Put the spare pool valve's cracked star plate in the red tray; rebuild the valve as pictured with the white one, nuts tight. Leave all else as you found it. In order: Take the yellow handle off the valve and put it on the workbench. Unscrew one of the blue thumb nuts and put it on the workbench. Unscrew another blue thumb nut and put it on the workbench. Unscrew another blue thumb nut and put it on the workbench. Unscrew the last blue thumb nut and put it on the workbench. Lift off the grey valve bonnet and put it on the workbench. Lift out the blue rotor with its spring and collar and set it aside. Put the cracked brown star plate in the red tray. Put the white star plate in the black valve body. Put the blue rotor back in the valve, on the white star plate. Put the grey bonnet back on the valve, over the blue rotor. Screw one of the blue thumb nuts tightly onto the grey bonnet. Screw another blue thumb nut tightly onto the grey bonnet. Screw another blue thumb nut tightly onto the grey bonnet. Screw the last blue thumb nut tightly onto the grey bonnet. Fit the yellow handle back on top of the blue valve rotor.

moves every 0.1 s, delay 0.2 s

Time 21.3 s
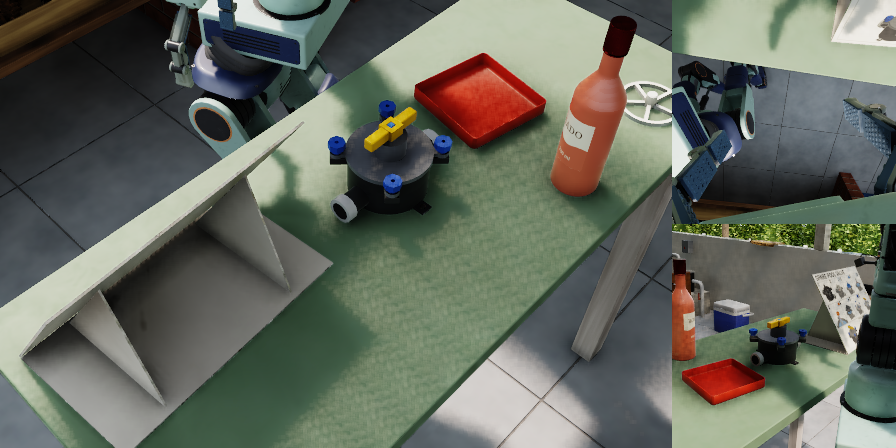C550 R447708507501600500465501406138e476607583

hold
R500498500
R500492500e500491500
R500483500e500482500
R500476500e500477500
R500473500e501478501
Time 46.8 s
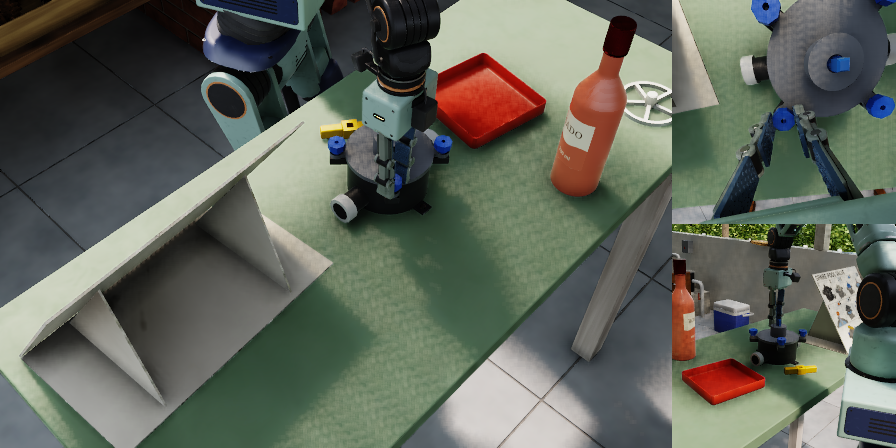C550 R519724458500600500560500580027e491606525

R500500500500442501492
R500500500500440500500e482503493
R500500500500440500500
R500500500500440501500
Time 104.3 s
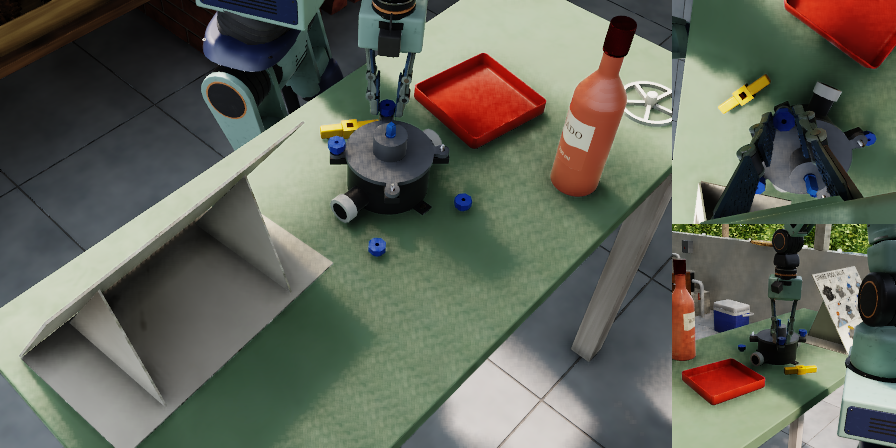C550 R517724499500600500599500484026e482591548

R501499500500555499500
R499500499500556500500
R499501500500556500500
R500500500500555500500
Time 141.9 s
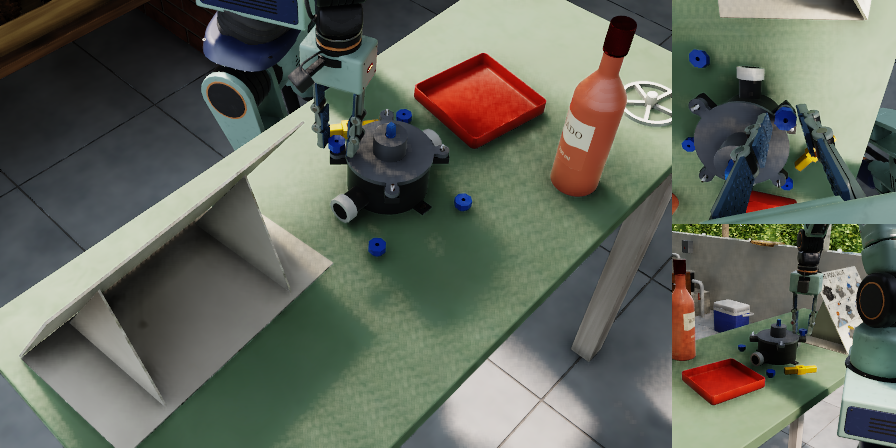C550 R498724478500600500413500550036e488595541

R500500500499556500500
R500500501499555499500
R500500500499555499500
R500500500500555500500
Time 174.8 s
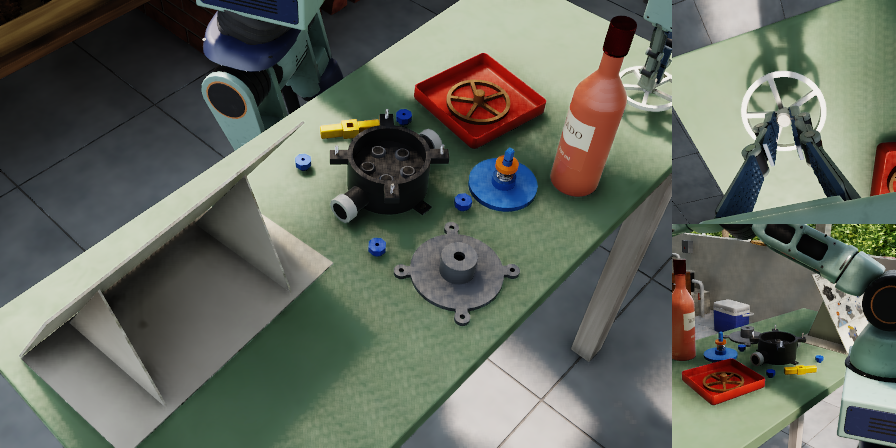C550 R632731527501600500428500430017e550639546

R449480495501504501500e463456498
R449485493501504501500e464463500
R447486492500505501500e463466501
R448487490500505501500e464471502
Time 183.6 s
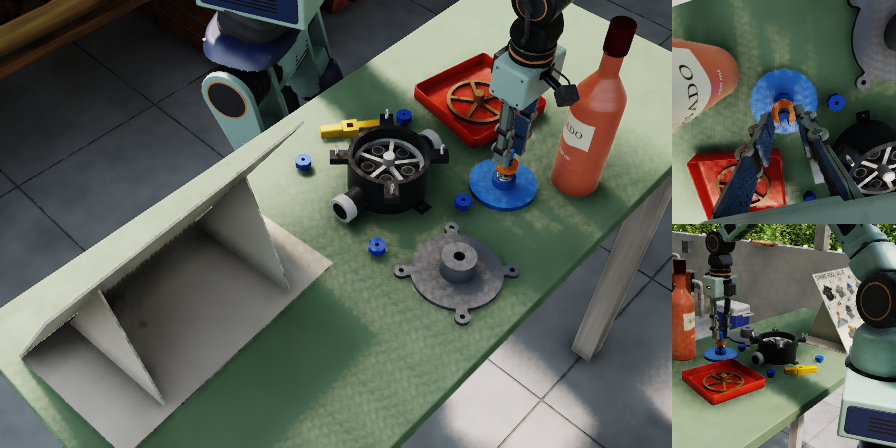C550 R565729478500600500430500428029e509612526

hold
hold
hold
hold
hold
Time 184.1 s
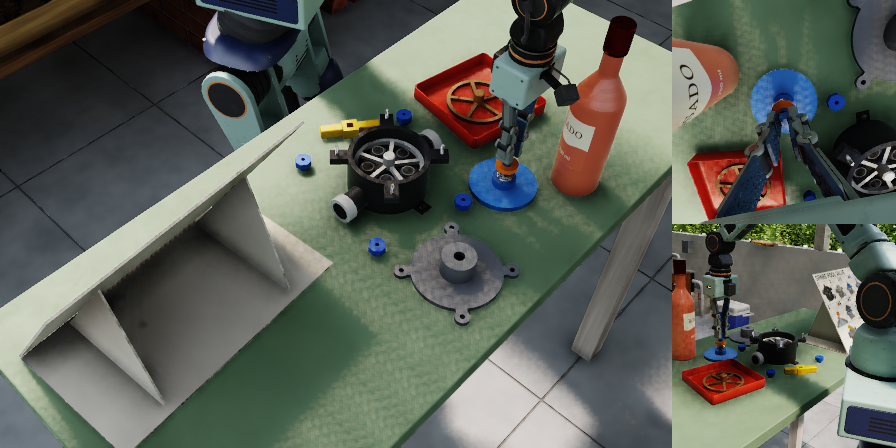C550 R565729478500600500430500428010e509612526

hold
hold
hold
hold
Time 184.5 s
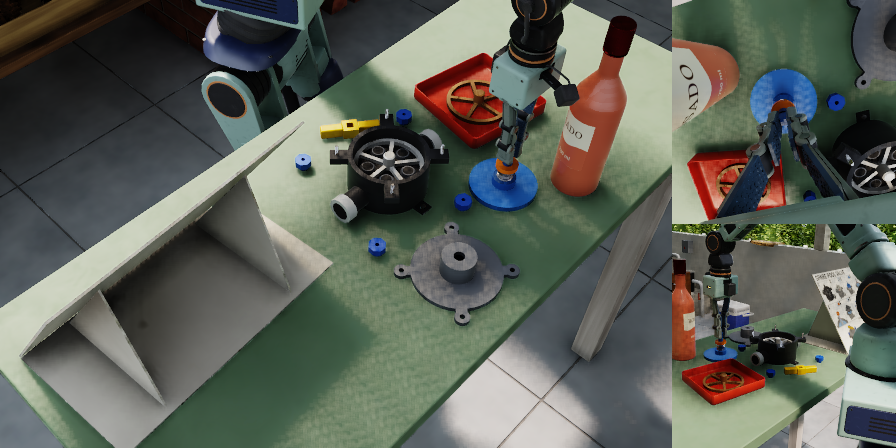C550 R565729478500600500430500428009e509612526

R500494499
R500486499
R500472500
R499462501
R496456500
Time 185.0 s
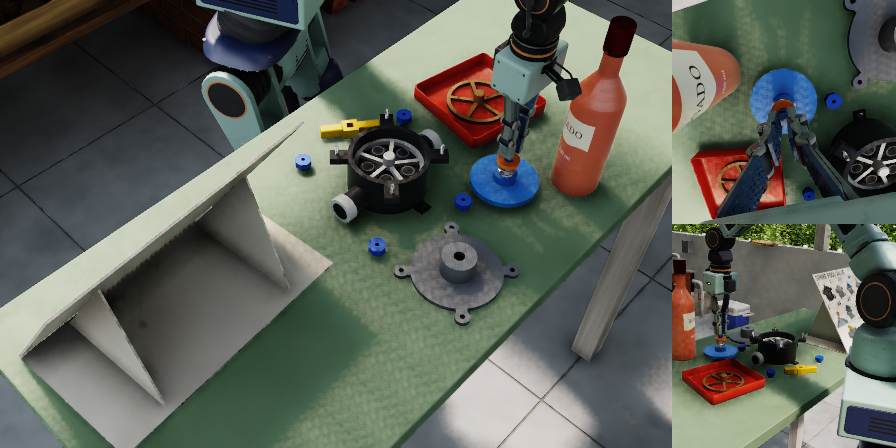C550 R565725478500600500430500428009e508611527

R490458500
R478464500
R464469501
R453477502
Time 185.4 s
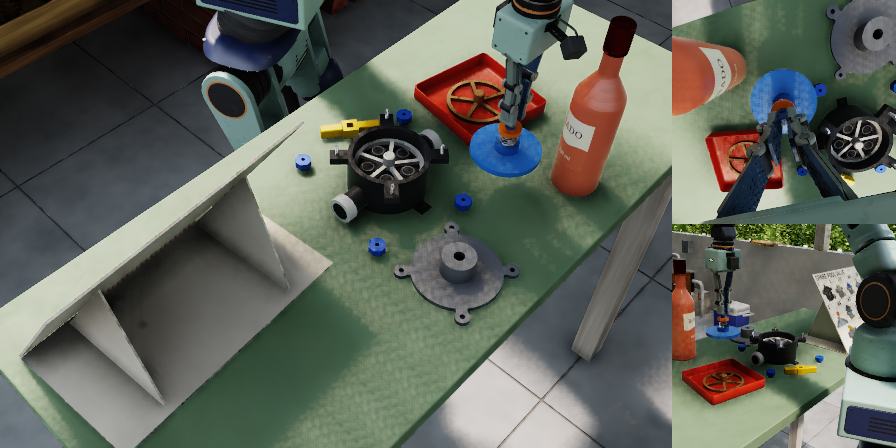C550 R562707478500600500430500428009e504604532

R449484502
R447492501
R446497501
R448505502
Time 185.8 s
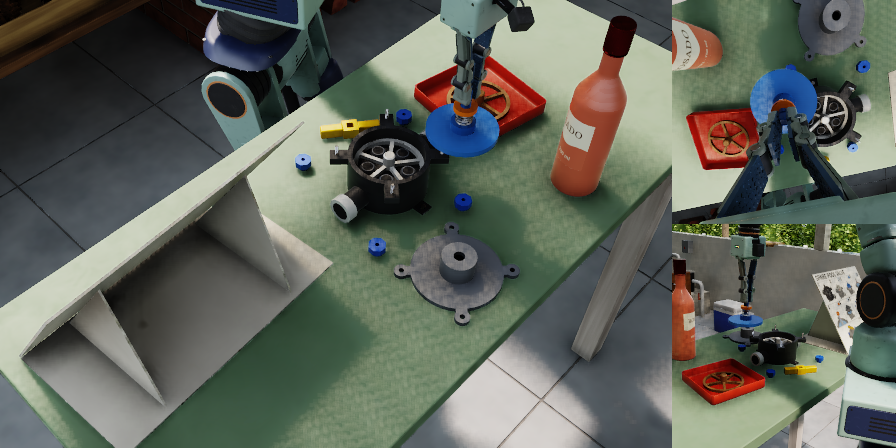C550 R542698478501600499430500428009e493596541

R454511502
R468518501
R482523500
R493521500
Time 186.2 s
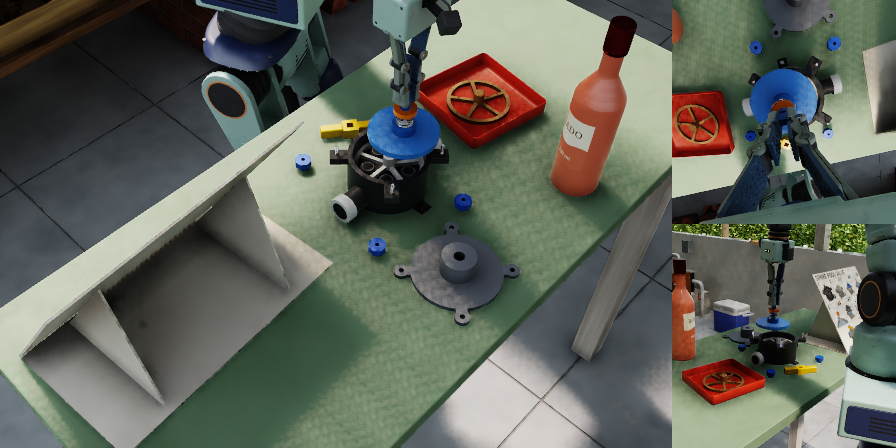C550 R521701479501600500430500428009e484591547

R499515501
R501508501
hold
hold
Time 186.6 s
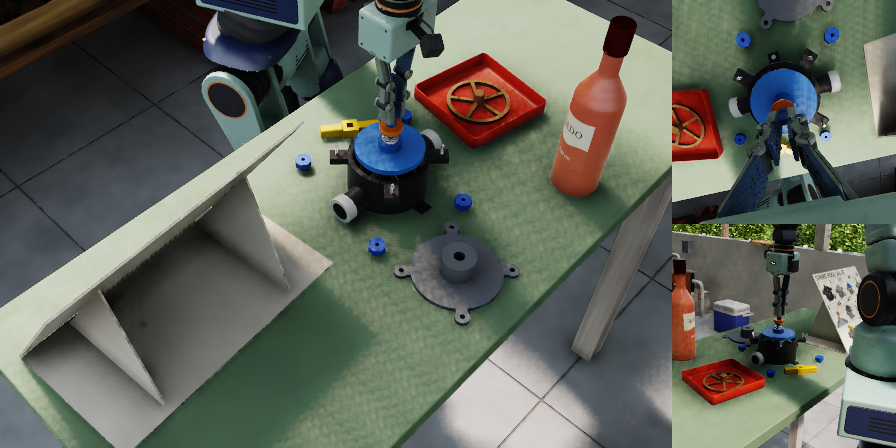C550 R518710479500600500430500428009e484592545

hold
R500500500
R499503500
R499505500
R500505500e497502495
R500505500
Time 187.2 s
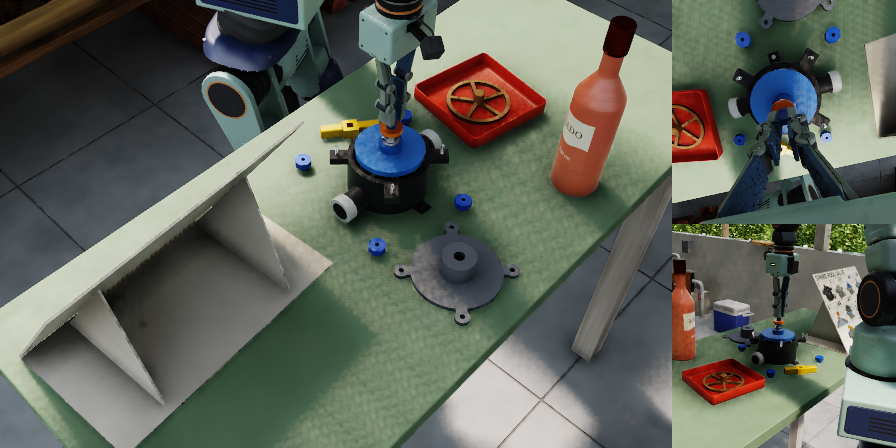C550 R518710479500600500430500428009e484593544

R500505500
R500505500
R500505500
R500505500
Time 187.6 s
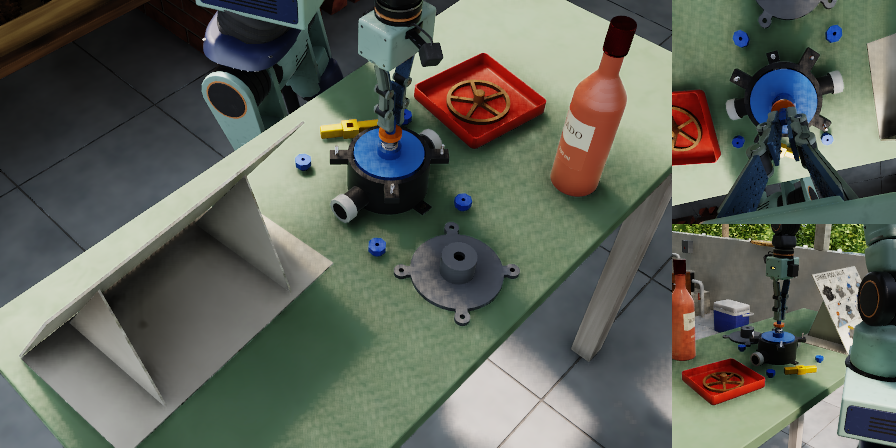C550 R518713479500600500430500428009e484593542

R500505501
R500505501
R500505500
R500505500
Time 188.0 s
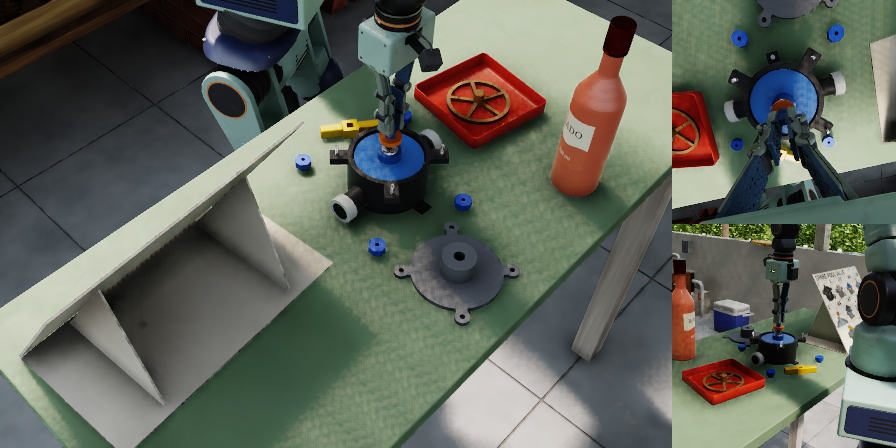C550 R518715479500600500430500428009e484594541

R500505500
R500500500
hold
hold
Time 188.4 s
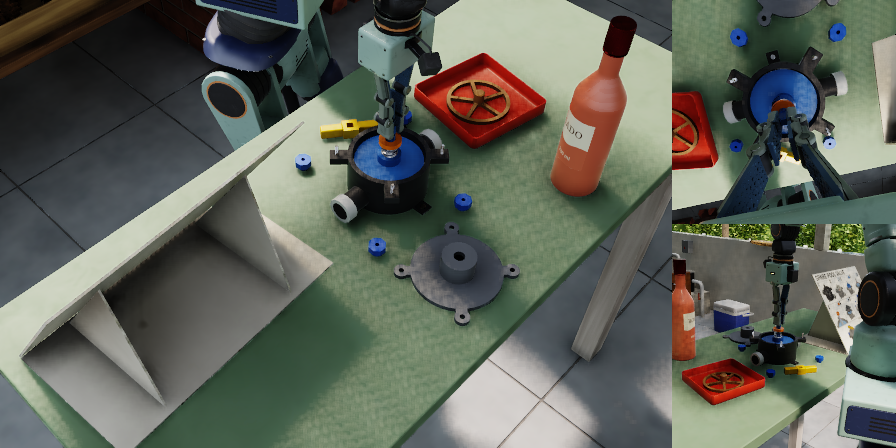C550 R518717479500600500430500428009e484595540

hold
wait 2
R500500500500500500520
hold
hold
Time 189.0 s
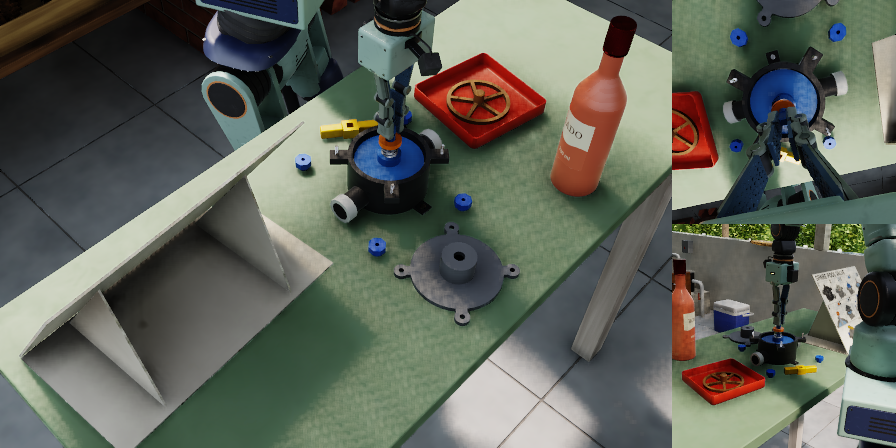C550 R518717479500600500430500428009e484594540

hold
hold
hold
R500497500
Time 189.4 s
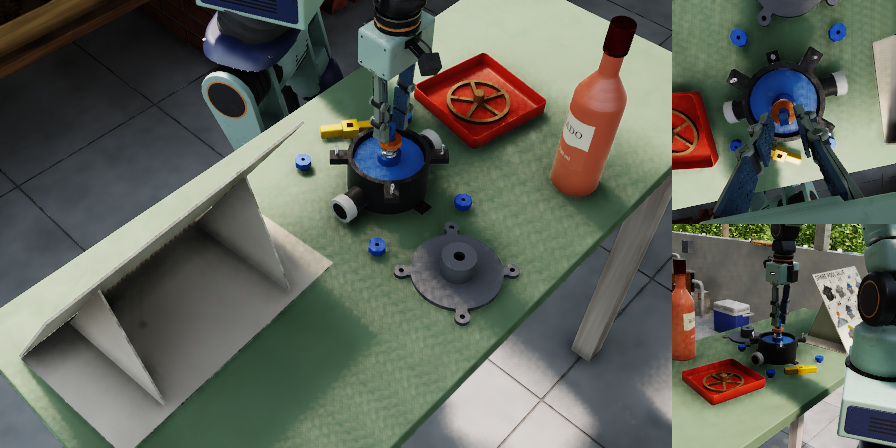C550 R518717479500600500430500428029e484594540

R500491500
R501485499500500500540
R502482497500500500540
R505484489500500500539
R512491477
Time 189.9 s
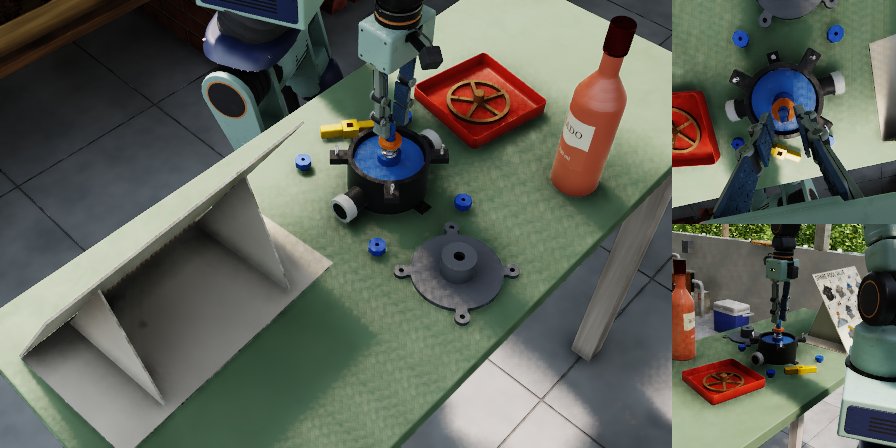C550 R518713479500600500430500428032e484593542

R518499464
R523505455
R525509452
R526512451
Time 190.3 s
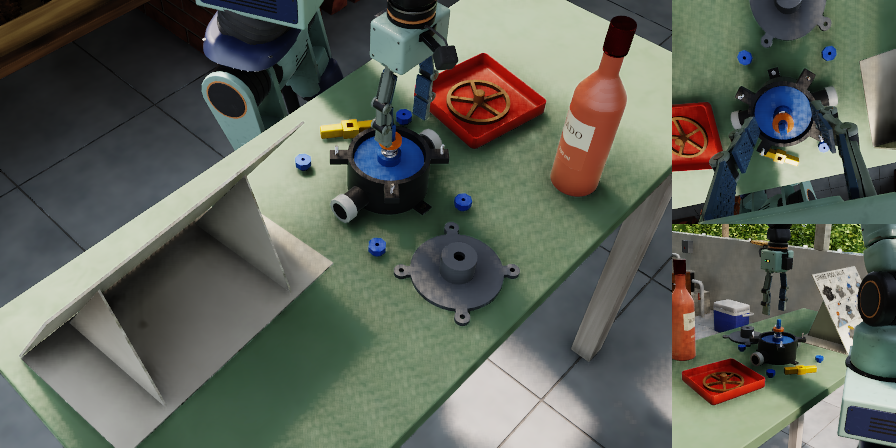C550 R523709469500600500430500428071e486597536

R525515452
R525518454
R523523457
R519529465
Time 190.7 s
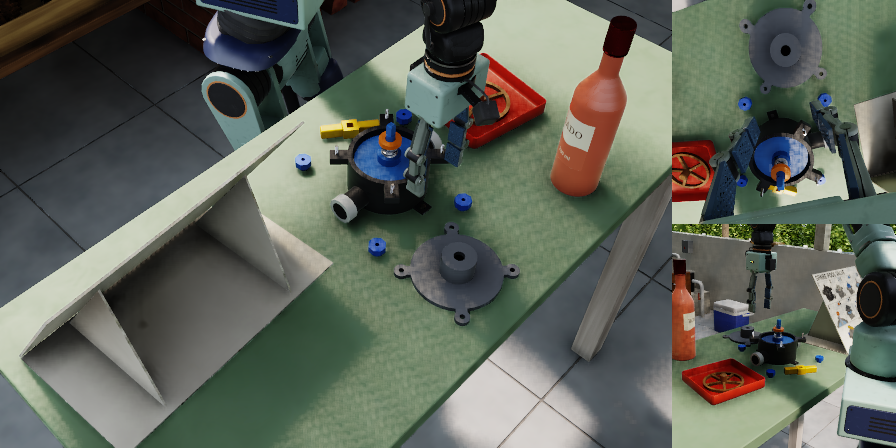C550 R534713449500600501430501428071e494612519

R512530476
R506524489
R502515497
R500507500
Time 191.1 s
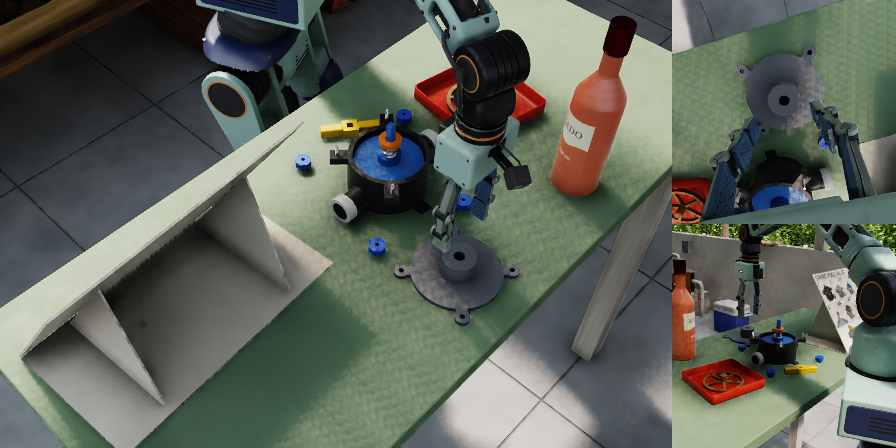C550 R542725434500600501430501428071e502631507

hold
hold
hold
R500505500
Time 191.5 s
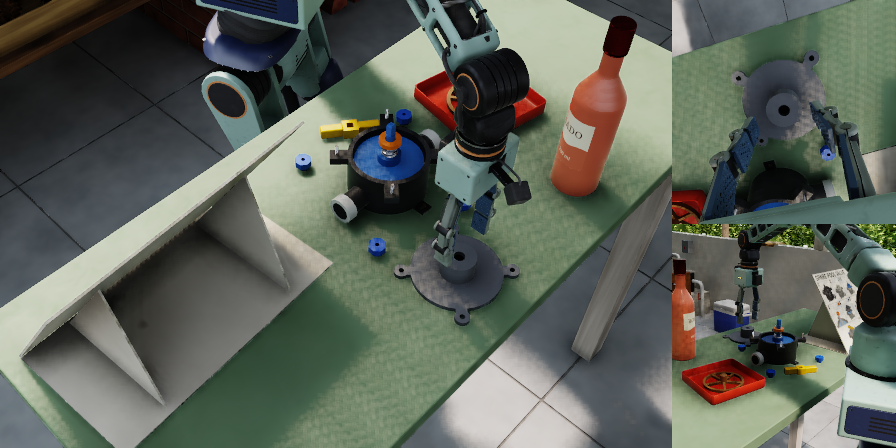C550 R543729433500600500430500428071e502633506

R500511500
R500521500
R500526500
R500523501
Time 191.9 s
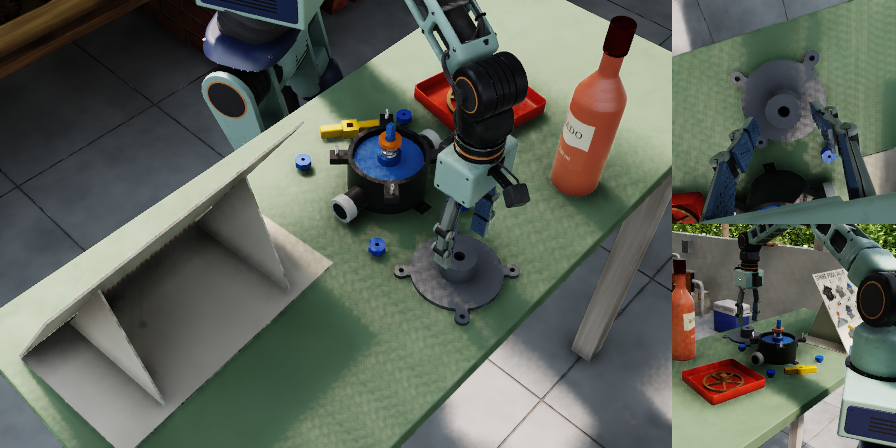C550 R543731433500600500430500428071e502634506

R500515500
R500508501
hold
hold
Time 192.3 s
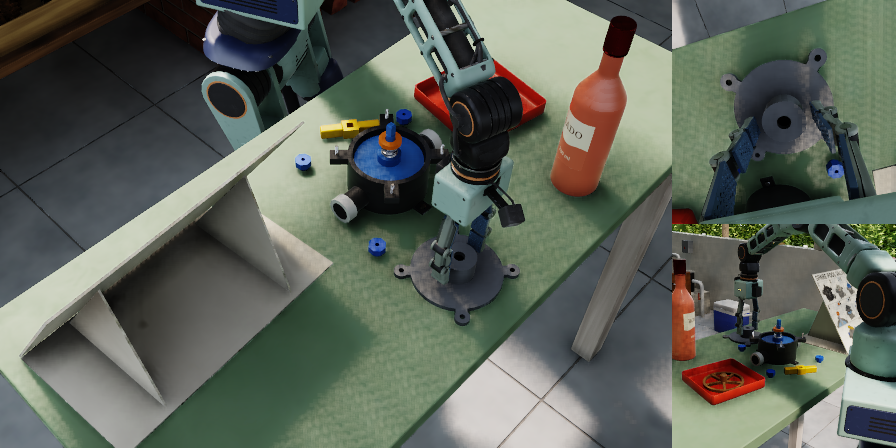C550 R542740433500600500430500428071e503638504

R500499500500500500472
hold
hold
hold
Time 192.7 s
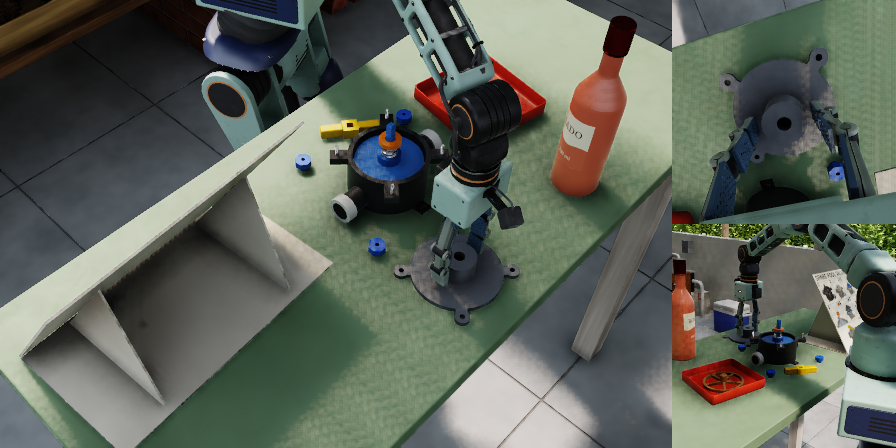C550 R542741433500600500430500428070e503638504

hold
hold
hold
hold
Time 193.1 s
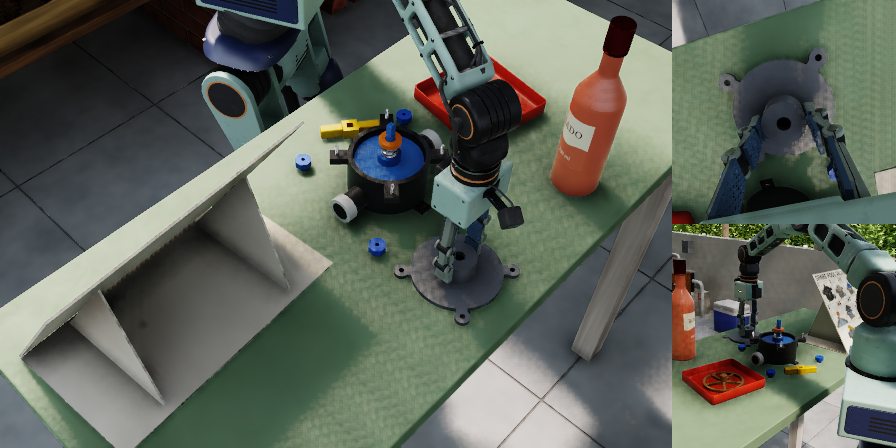C550 R542741433500600500430500428052e503638504

R500494500
R500487500
R499474502
R497463505e492479508
